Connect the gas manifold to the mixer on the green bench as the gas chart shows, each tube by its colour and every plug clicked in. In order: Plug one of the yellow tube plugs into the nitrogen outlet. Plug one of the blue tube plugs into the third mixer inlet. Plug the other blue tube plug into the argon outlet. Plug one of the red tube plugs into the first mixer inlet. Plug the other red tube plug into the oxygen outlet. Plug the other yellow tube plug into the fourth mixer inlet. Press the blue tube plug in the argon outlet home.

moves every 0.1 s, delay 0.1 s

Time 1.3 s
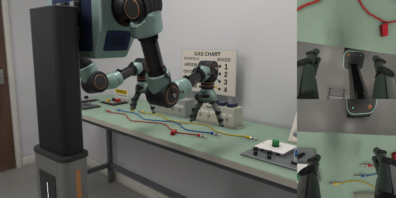C510 R565587589500600500426500567126t500425646i512574647m488574647e513546531 L492587656500600500574500433126t500575645i512426647m488426647e439544599

R499499499 L499499499
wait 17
Rt500501500i500499500m500499500 L499499500500501500500t500499500i500501500m500501500
R499500498500503500500t500509500i500491500m500491500 L496500502500504500500t500491500i500509500m500509500
R498501496500507500500t500512500i500488500m500488500 L492501506500508500500t500488500i500512500m500512500
R497503494500512500500t500511499i500489499m500489499 L486503510500513500500t500489500i500511500m500511500
R496504493500514500500t500508499i500490499m500490499 L483504513500517500500t500492500i500511500m500511500
R495505492500516500500t500506500i500489500m500489500 L482505513500519499500t500493500i500511500m500511500
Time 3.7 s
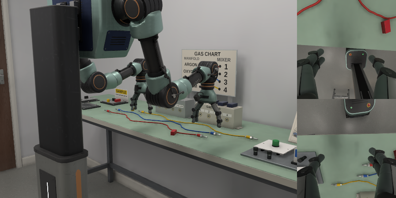C510 R565588587500600500434500575105t500438646i512560647m488560647e512547529 L489588659499600500564500423107t500562646i512439647m488439647e435545603

R495505492500517500500t500506500i500488500m500488500 L482505514500520500500t500494500i500511500m500511500
R496505491500517500500t500506500i500488499m500488499 L482505514501520500500t500494500i500511500m500511500
R496505491500517500500t500507500i500488495m500488495 L482505514501520500500t500494500i500511496m500511496
R496505491500517499500t500508500i500487489m500487489 L482505513500520500500t500493500i500511492m500511492
R496505492500517499500t500509500i500487486m500487486 L482504513500519500500t500492499i500513485m500513485
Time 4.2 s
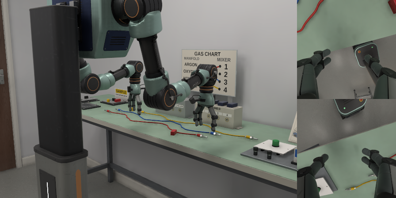C510 R563591583500600500459500591077t500448646i512541643m488541643e510548525 L480591667500600500533500406079t500553646i512457645m488457645e427546609

R496505491500517500500t500509496i500489489m500489489 L482505514500520500500t500491496i500512487m500512487
R496505491500517500500t500509492i500490494m500490494 L482506514500520500500t500491493i500511492m500511492
R496505491500517500500t500509488i500491498m500491498 L482505513500519500500t500491490i500510498m500510498
R496505492500517500500t500512488i500495500m500495500 L482504513500519500500t500487487i500506499m500506499
R496505492501517500500t500510492i500496500m500496500 L482505513500520500500t500489491i500505500m500505500
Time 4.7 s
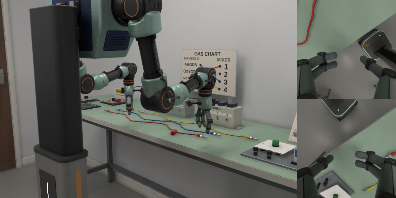C510 R561594579500600500489500599044t500463636i512524631m488524631e508549521 L471594674500600500499500400046t500538637i512475631m488475631e418546615

R496505491501517500500t500508496 L483505513500520500500t500492495
R496505491500517500500t500506499 L482505513500520500500t500495498
R496505491500517500500t500505500 L482504513500519499500t500495500
R496505491500517500500t500505500 L482505513500519499500t500495500
R497505491500518500500 L482505513500520500500
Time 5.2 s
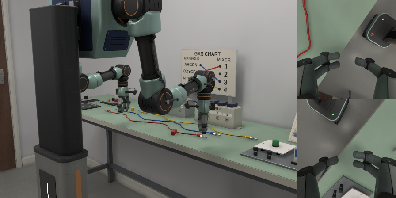C510 R559597576500600500516500599030t500474630i512522631m488522631e506550517 L463597680500600500468500405031t500526629i512478631m488478631e412544619

R496505491500517500500 L483504513500520500500
R496505492500517500500 L483504514500519500500
R496505492500516500500 L483504513501519500500
R497505492500516500500 L483505513501519500500
R497503493500513500500 L486504510500515500500
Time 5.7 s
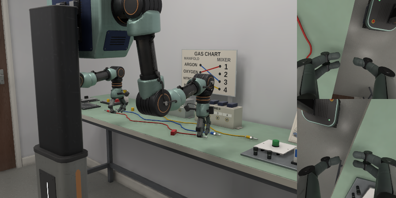C510 R558600572500600500545500589027t500477630i512522631m488522631e505550513 L455600688500600500437500422028t500523630i512478631m488478631e406542624

R498502494500509500500 L490502507500511500500
R499501496500505500500 L494500503500506500500
hold
hold
L500499499
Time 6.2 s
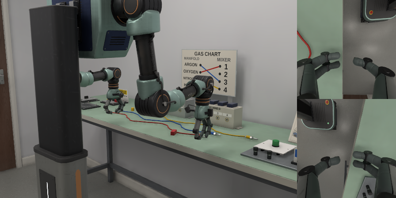C510 R557601570500600500558500582027t500477630i512522631m488522631e504551510 L450601691500600500425500434028t500523630i512478631m488478631e403541627

hold
hold
L500498498
R499499498
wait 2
R500499499
hold
B502501500
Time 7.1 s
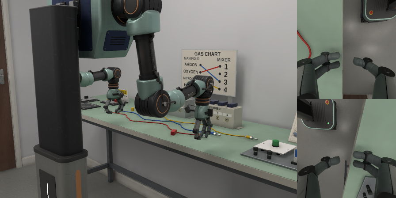C510 R557601569500600500558500582027t500477630i512522631m488522631e504551510 L450601691500600500425500434028t500523630i512478631m488478631e403541627

B509505498
B519510497
B529515495
B539520494
B547524492
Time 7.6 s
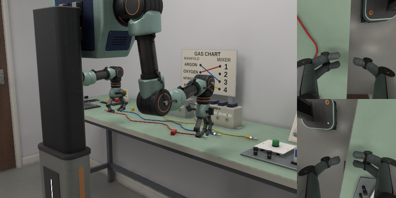C510 R560601579500600500559500581027t500477630i512522631m488522631e507551521 L455601702500600500424500435028t500523630i512478631m488478631e408541639

B553527491
B557529490
B562532489
B564533489
B561531489
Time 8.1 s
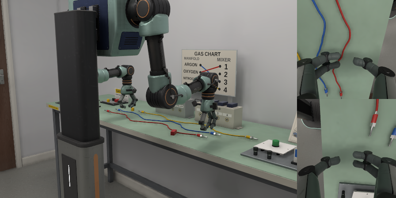C510 R571601608500600500562500579027t500478630i512522631m488522631e515551552 L470601734500600500422500438028t500523630i512478631m488478631e421541673

B559530490
B556529490
B550526492
B544522492
B536518494
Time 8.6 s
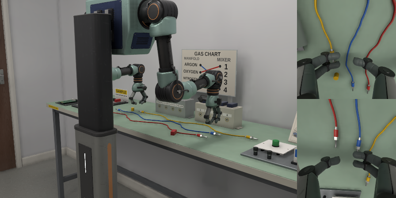C510 R581601634500600500564500577027t500478630i512522631m488522631e524551578 L485601763500600499420500440028t500523630i512478631m488478631e433541703

B526513495
B515508498
hold
hold
hold
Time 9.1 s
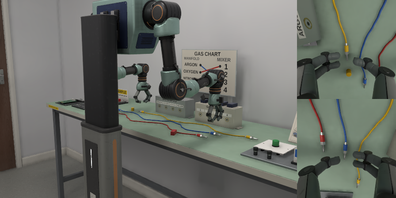C510 R584601640500600500565500576027t500478630i512522631m488522631e526551585 L489601771500600499419500441028t500523630i512478631m488478631e436541711

hold
hold
hold
hold
hold
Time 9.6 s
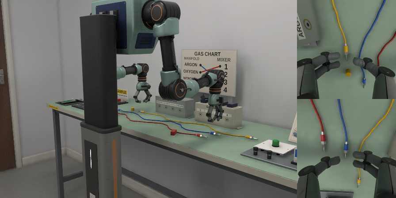C510 R585601640500600500565500576027t500478630i512522631m488522631e527551586 L489601771500600499419500441028t500523630i512478631m488478631e437541711

hold
R498507499 L500507498
R498517502 L502516498500501500500
R497526504500501500500 L504525498
R497529505 L504528498501501500500
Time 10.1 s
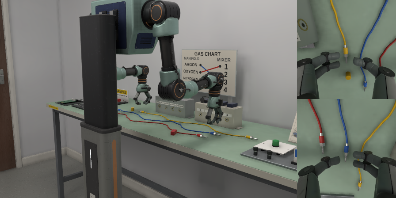C510 R584607641500600500565500576027t500478630i512522631m488522631e525551587 L490607770500600499419499441028t500523630i512478631m488478631e439541710

R497526503 L503526497501501500500
R498520501 L501520498
R498516499 L500515499
R499515499 L500514499
R500509499 L500509499
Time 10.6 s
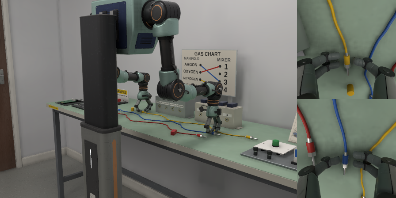C510 R583619642500600500565500576027t500478630i512522631m488522631e525551588 L491618770500600500418500442028t500523630i512478631m488478631e443542709

R500503499
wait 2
R499501499 L499500499
R499503499 L499502499
hold
Rt500499500
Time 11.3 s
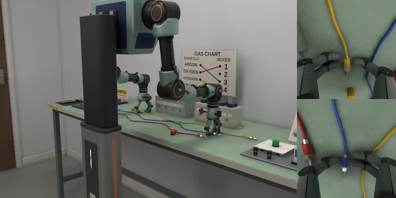C510 R583619642500600500565500576027t500478629i512521630m488521630e525551588 L491619770500600500418500442027t500523629i512479630m488479631e444541709

hold
hold
Rt500504501i500496501m500496501 Lt500496500i500505500m500505500
R499503498
Ri500496500m500495500 Lm500505500
Rt500504500i500495500m500495500 Lt500497500i500505500m500505500
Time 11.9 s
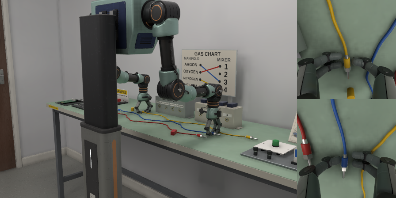C510 R583619642501600500565499576022t500480629i512519631m488519631e525551589 L491619770500600500418500442021t500520629i512482630m488482630e444542709

Ri500495500m500495500 L500502499t500497500i500505500m500505500
Ri500495500m500495500 Lt500497500m500505500
Rt500503500i500495500m500495500 Lt500496500i500505500m500505500
Rt500504500i500495500m500495500 Lt500496500m500505500
Rm500495500 Lt500496500i500504500m500505500
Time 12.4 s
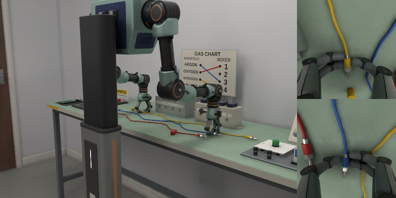C510 R583620642500600500565500576012t500483629i512513630m488512630e525551588 L491620770500600500418500442011t500517629i512488630m488489630e444541709

Rt500501501i500496501 Lt500501500i500505500m500499500
Rt500499500i500496500m500501500 L499502498t500495497i500503498m500503498
Rt500501500i500500501m500499500 Lt500489494i500508495m500509495
Rt500506497i500497498m500496498 Lt500484491i500511493m500513493
Rt500512494i500493496m500492496 Lt500486492i500511494m500512494
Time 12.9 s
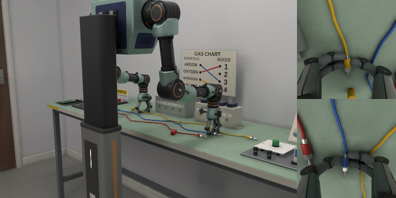C510 R583620642500600500565500576010t500483629i512510630m488511630e525551588 L491620770500600500418500442007t500514628i512490629m488490630e444542709

Rt500515491i500489493m500488493
Rt500514492i500489494m500488494 Lm500512494
Lt500487492
hold
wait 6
R498499498 L498498498
